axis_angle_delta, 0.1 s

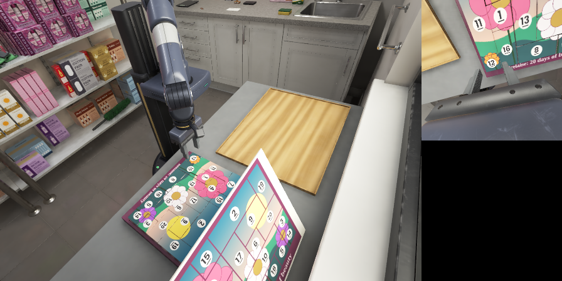R 437 -366 90, 0 0 -100, -4 -100 0, 48. Base. Camera 845 -746 653, -46 56 -69, 83 56 -10

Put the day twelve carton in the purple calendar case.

position: -0.9 0.8 5.7; gripper: 8.8
base: 0.0 0.0 0.0
